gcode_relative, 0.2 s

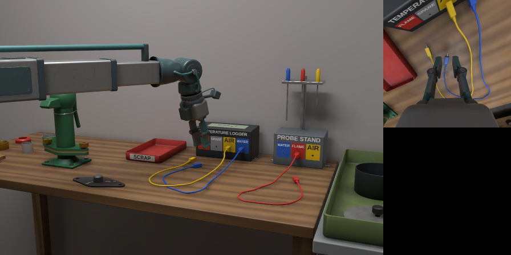R 628 534 79, 16 21 -97, 79 -62 0, 24. Base. Camera 791 -766 400, -14 97 -21, 99 14 -1

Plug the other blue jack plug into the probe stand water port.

G91 G1 X-13.7 Y-12.4 Z-5.2 A0.1 B-0.4 C-4.8 S23.9
